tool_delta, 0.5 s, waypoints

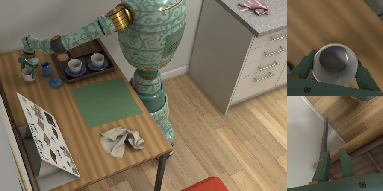R -76 1412 1915, -26 97 -1, 4 0 -100, 20. L -588 1477 1514, -15 97 -21, -84 -1 54, 73. Base. Camera 2301, 5 73 68, 100 -6 0

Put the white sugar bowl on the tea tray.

R500500500 L465498415496500517490
